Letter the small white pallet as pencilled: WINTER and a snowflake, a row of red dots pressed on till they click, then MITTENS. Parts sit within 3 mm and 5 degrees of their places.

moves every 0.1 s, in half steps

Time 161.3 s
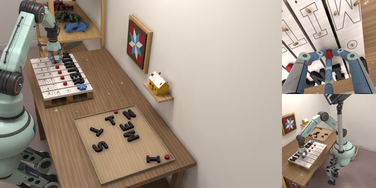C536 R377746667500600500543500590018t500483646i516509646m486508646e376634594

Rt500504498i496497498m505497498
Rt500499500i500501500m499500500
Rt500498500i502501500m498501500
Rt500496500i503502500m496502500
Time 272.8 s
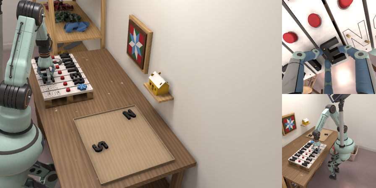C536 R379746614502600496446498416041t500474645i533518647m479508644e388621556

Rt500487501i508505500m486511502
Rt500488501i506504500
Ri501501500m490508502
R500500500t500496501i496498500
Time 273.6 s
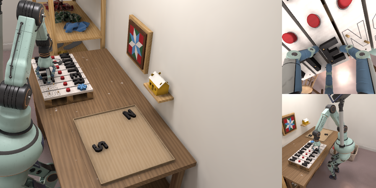C536 R379746614502600496445498416064t500461646i535520647m465520646e389621556

R500490500t500497501
R500476498m501499501
R509462496500504500500
R522454492500508500500t500501500m501499500
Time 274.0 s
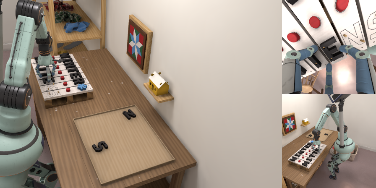C536 R380742614501600497445498417066t500458647i535520647m465520647e389619553

R552460478500514500500t500502500
R581472466500522500500
R605484459500528500500
R616494455500532500500t500501499
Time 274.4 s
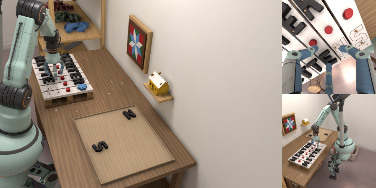C536 R397735607501600497432498426064t500459647i535520647m466520647e395614543

R621498452500536500500
R621500452500540498500
R621502452500542498500
R621502452500544498500
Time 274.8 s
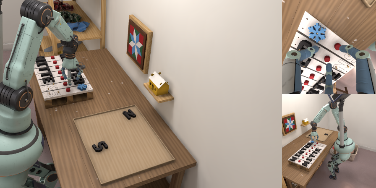C536 R423735596499600498414498450063t500460646i535520647m466520647e403613536

R621502452500544498500
R621502452500546498500
R621508452498546498500
R620516454498546498500
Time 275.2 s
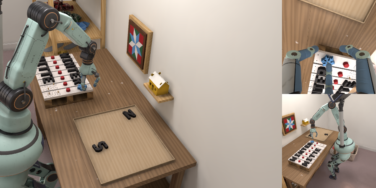C536 R449735586499600499402498482063t500460646i535520647m466520647e412615533

R620524454500544498500
R620530454500544498500
R620536454501542496500
R615538457501540496500
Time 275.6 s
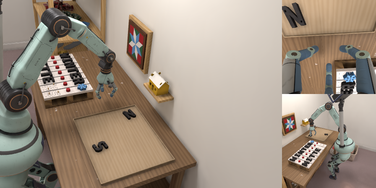C536 R475741575499600500401499514063t500460646i535520647m466520647e425621534

R615542457500538498500
R613544456498534498500
R596542463498528498500
R578542469501522496500
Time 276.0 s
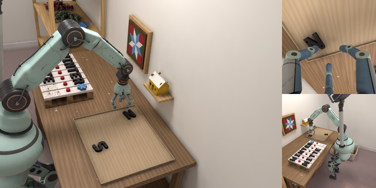C536 R499750565499600500408499539063t500460646i535520647m466520647e440633533

R551536480501514496500
R526528491500508498500
R509516498
hold
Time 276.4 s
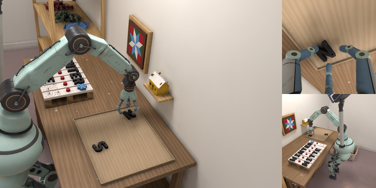C536 R506757563500600500411500546063t500460646i535520647m466520647e445639533

hold
hold
R500512502t500504500i496498500m503499500
R500526502t500503500i495498499m504498499
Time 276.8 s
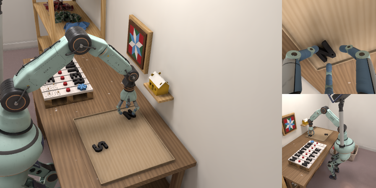C536 R506758563500600500411500546062t500461646i534519647m466519647e446639533

R500530502t500503500i497499500m502499500
R500526500t500503499i496498499m504498499
R500520500t500499500i500499500m499500500
R500512500t500500501i501500500m500500501
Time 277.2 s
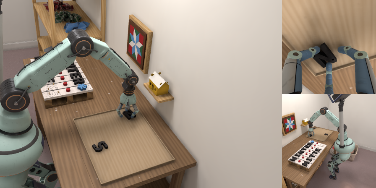C536 R506763563500600500411500546054t500464646i530517646m470518646e448642534

R500506500
R500502500
hold
hold
Rt500506499i496498500m505497499
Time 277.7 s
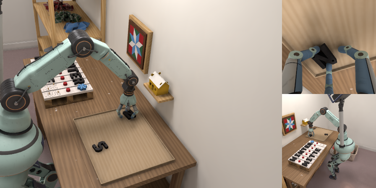C536 R506764563500600500411500546056t500464647i531518646m469518647e448643535

hold
Rt500506500m505497500
Rt500505500i496498500m504498500
Rt500504500i496498500m504498500
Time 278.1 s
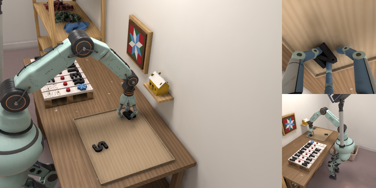C536 R506764563500600500411500546043t500472647i527515646m475515647e448643535

Rt500505500i496498500m504497500
Rt500505500i496498500m504497500
Rt500505500i496498500m499500500
Rt500506500
